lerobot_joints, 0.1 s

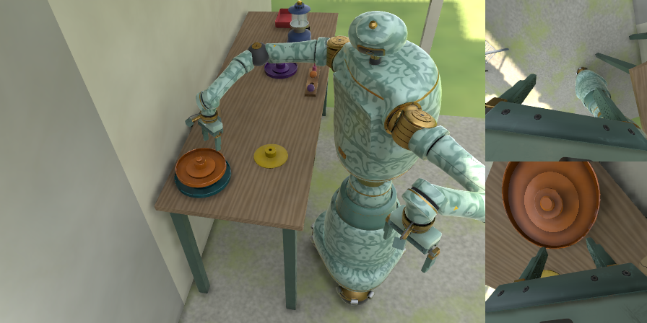R joints 95 34 -101 68 117 -87 38, 608 -253 132, 9 3 -100, 37 -93 0, 75. L joints -66 74 100 112 164 -157 92, 268 546 319, 0 0 -100, 29 -96 0, 110. Torso joints 330. Base. Camera 746 980 1246, -14 -69 -71, -95 30 -10
{"right_j1.pos": 95.4, "right_j2.pos": 34.1, "right_j3.pos": -100.8, "right_j4.pos": 68.0, "right_j5.pos": 117.3, "right_j6.pos": -87.2, "right_j7.pos": 37.6, "right_grip.pos": 68, "left_j1.pos": -66.1, "left_j2.pos": 74.1, "left_j3.pos": 100.2, "left_j4.pos": 112.1, "left_j5.pos": 163.7, "left_j6.pos": -156.8, "left_j7.pos": 91.8, "left_grip.pos": 100, "t1.pos": 330.3, "forward.pos": 0.0, "left.pos": 0.0, "turn_left.pos": 0.0}

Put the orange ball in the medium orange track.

{"right_j1.pos": 96.2, "right_j2.pos": 43.5, "right_j3.pos": -102.4, "right_j4.pos": 80.8, "right_j5.pos": 117.5, "right_j6.pos": -89.1, "right_j7.pos": 42.5, "right_grip.pos": 51, "left_j1.pos": -66.2, "left_j2.pos": 74.1, "left_j3.pos": 100.4, "left_j4.pos": 112.2, "left_j5.pos": 163.7, "left_j6.pos": -156.8, "left_j7.pos": 92.0, "left_grip.pos": 100, "t1.pos": 330.2, "forward.pos": 0.0, "left.pos": 0.2, "turn_left.pos": 0.0}
